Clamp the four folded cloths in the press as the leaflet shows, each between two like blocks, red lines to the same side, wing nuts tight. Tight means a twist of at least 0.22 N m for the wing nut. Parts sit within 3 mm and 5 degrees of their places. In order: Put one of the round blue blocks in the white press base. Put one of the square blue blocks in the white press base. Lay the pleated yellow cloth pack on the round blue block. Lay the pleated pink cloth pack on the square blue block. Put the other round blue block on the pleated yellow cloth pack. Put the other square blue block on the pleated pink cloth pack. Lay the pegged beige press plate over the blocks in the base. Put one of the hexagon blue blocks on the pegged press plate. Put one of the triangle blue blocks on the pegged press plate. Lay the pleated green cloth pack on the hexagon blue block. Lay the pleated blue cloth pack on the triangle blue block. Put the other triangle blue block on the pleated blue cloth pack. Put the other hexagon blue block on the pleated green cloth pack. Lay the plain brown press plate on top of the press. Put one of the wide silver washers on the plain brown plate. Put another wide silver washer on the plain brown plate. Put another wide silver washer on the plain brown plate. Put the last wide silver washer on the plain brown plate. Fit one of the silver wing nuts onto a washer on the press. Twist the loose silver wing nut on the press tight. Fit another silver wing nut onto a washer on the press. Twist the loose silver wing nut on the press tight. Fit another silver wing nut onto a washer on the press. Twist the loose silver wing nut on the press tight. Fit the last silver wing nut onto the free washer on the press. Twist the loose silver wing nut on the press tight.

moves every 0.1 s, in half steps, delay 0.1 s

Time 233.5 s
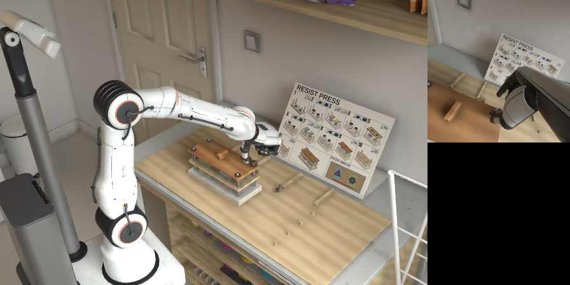C534 R521759613488597520576496564029t521531677i522600678m509562605r486557594l470555585e432651521

R551496515488508492500
R550496483488510492500t501504500
R537498457488510492500t499505500
R509498446486508492500
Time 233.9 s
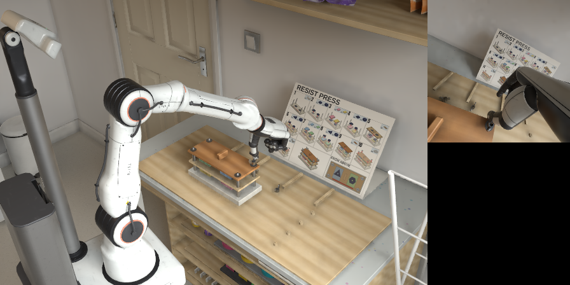C534 R531758611494599512581497559026t525534677i522600678m509562606r486557594l470555585e436652524

R477500447486508492500t495501500
R450502468484508493500t496498500
R438502496485508495500t497496500
R452502527489508496500t500495500
